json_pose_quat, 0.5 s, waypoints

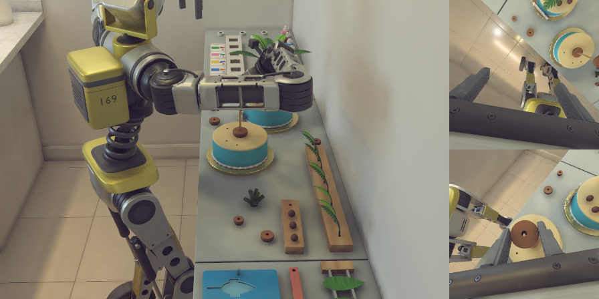R 365 -29 251, -23 63 -75, 94 34 0, 44. L 327 237 435, 0 0 -100, 0 -100 0, 110. Base. Camera -407 -1336 1001, 40 74 -54, 88 -48 -1
{"right": {"position": [0.365, -0.029, 0.251], "rotation": [0.292, -0.536, -0.765, -0.205], "gripper": 0.044}, "left": {"position": [0.327, 0.237, 0.435], "rotation": [0.000, 1.000, 0.001, 0.000], "gripper": 0.110}, "base": [0.000, 0.000, 0.000]}

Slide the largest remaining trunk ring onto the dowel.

{"right": {"position": [0.363, -0.024, 0.178], "rotation": [0.293, -0.536, -0.765, -0.205], "gripper": 0.042}}
